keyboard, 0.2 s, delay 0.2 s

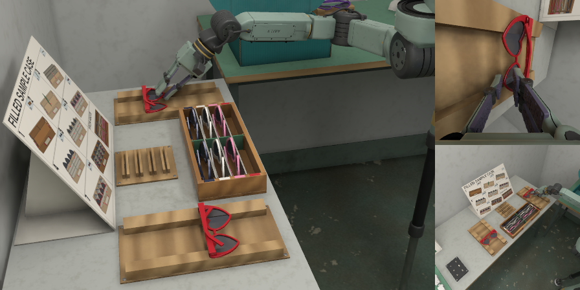R -170 660 1371, -71 69 -12, -68 -72 -13, 19. Base. Camera 693, -2 52 85, 100 3 0

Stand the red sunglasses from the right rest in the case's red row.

> x19
